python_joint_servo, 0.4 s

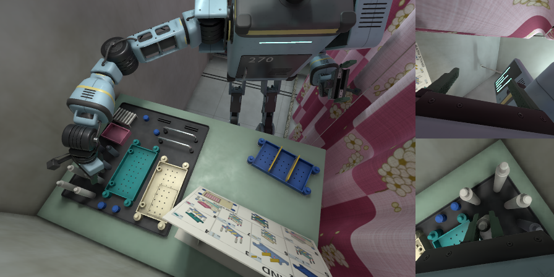R joints 102 72 -82 66 -108 65 -144, 555 -676 67, 32 -28 -91, -62 -79 2, 21. L joints -24 4 3 143 -11 52 104, 252 223 224, 55 -24 80, -81 9 58, 110. Torso joints 431. Base. Camera 741 -231 741, -46 -4 -89, -2 100 -3
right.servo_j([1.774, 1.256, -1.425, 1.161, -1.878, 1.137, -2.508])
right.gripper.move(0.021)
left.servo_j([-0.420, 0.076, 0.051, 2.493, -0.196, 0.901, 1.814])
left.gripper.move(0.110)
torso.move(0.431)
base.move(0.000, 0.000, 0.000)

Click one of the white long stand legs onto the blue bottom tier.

right.servo_j([1.806, 1.266, -1.411, 1.201, -1.891, 1.188, -2.495])
right.gripper.move(0.000)
left.servo_j([-0.420, 0.077, 0.052, 2.493, -0.195, 0.902, 1.815])
